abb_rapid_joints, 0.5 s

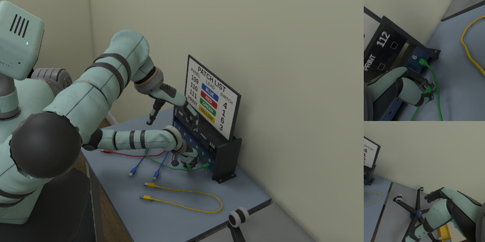R joints 139 48 -88 103 -109 98 -126, 405 -1 1309, 0 0 -100, 100 0 0, 81, tips 13 -10 103, 18 89 104, 3 90 105. L joints 12 19 1 96 22 -89 54, 477 374 814, -5 12 -99, -90 -43 0, 10, tips 13 -28 104, 20 -51 105, 5 -50 105. Torso joints 306. Base. Camera 420 -664 1824, 1 80 -61, 100 4 8
T_ROB_R: MoveAbsJ [138.6,48.2,-87.6,103.5,-109.2,98.3,-125.9], vmax, fine, tool0;
T_ROB_R: g_MoveTo 80.6;
T_ROB_R: Set_thumb [12.6,-10.3,103.3];
T_ROB_R: Set_index [17.8,89.0,104.3];
T_ROB_R: Set_middle [3.4,89.6,105.3];
T_ROB_L: MoveAbsJ [12.1,19.4,0.8,96.3,21.7,-89.0,54.1], vmax, fine, tool0;
T_ROB_L: g_MoveTo 9.5;
T_ROB_L: Set_thumb [12.6,-28.2,104.3];
T_ROB_L: Set_index [20.1,-50.6,105.2];
T_ROB_L: Set_middle [4.6,-50.0,105.4];
Set_torso [306.4];
Set_base [0.0,0.0,0.0];

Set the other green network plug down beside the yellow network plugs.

T_ROB_L: MoveAbsJ [4.3,21.2,-0.8,111.7,30.9,-92.6,44.9], vmax, fine, tool0;
T_ROB_L: g_MoveTo 0.0;
T_ROB_L: Set_thumb [14.4,-47.2,97.2];
T_ROB_L: Set_index [18.5,-41.5,101.8];
T_ROB_L: Set_middle [4.7,-40.2,101.3];
Set_base [0.2,0.2,0.0];
